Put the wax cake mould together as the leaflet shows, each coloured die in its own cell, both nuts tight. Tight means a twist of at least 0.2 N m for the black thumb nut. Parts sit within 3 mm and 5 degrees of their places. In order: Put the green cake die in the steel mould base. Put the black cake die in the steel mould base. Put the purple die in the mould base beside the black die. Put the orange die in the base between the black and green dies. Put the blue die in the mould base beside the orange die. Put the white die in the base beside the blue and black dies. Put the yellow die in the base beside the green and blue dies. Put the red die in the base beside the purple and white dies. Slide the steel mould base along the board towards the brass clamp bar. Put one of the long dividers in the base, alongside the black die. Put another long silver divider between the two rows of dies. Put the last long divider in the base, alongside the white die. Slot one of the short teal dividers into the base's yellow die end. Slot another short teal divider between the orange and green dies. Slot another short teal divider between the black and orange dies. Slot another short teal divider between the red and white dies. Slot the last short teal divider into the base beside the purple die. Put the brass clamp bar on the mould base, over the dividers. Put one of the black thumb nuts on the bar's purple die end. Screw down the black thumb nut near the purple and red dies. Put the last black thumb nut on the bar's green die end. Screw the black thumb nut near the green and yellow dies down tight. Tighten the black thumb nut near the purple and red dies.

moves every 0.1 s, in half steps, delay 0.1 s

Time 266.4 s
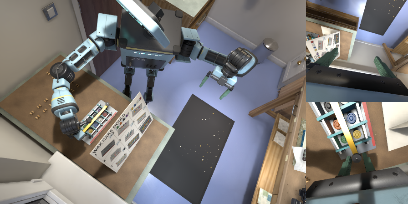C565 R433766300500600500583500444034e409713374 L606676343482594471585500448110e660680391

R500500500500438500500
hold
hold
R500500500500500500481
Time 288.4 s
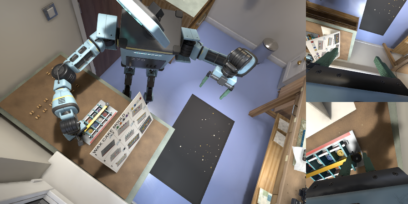C565 R433767300500600500439500421034e410716374 L606676343482594471585500448110e660680391

hold
hold
R500500500500500500481
hold
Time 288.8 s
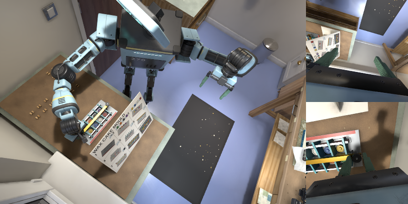C565 R433767300500600500454500411034e410715374 L606676343482594471585500448110e660680391

hold
hold
R500500500500522500500
R500500500500558500500
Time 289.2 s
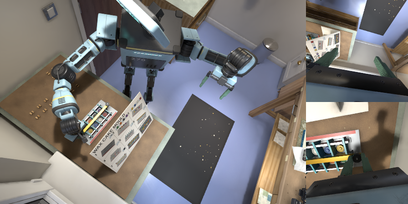C565 R433767300500600500454500411025e410715374 L606676343482594471585500448110e660680391

R500500500500580500500
R500500500501588501500
R500500500503590500500
R500500500503590500500
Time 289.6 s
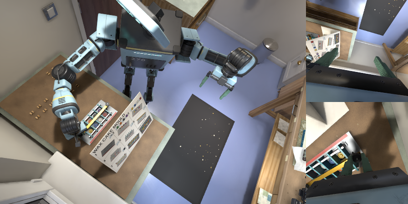C565 R433767300500600500415500447025e410716374 L606676343482594471585500448110e660680391

R500500500503590500500
R500500500501590499500
R500500500501590499500
R500500500503590500500
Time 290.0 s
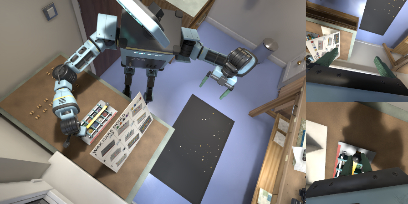C565 R433767300500600500401500512025e411718374 L606676343482594471585500448110e660680391

R501500501503586500500
R503500500501582499500
R503500500501574499500
R503500500501564499500
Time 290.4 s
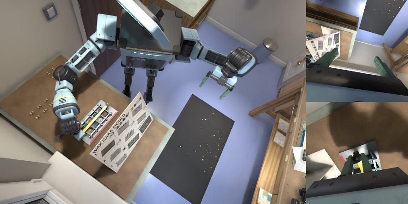C565 R433767300500600500428500570025e411720374 L606676343482594471585500448110e660680391

R503500500501554499500
R503500500501546499500
R503500500501542499500
R503500500501538499500
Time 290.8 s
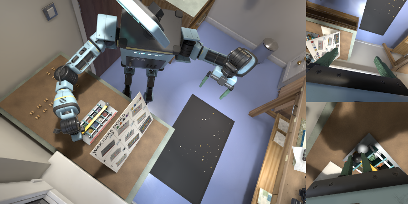C565 R433767300500600499464501593025e412721374 L606676343482594471585500448110e660680391

R503500500501536499500
R503500500501536499500
R503500500501536499500
R501500499501536499500
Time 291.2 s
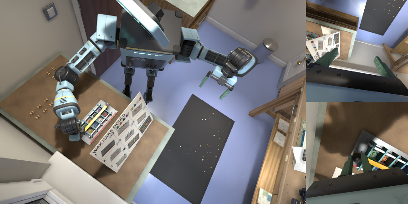C565 R433767300500600499492501600025e412722374 L606676343482594471585500448110e660680391

R501500499501536499500
R501500499501538499500
R501500499501528499500
R501500499501512499500
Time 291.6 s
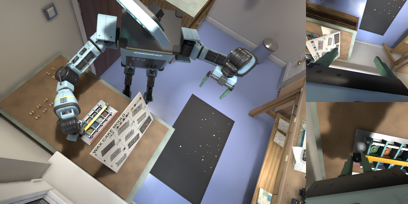C565 R433767300500600499520501598025e412722374 L606676343482594471585500448110e660680391

hold
hold
R501500499501500499510
R501500499501500499509
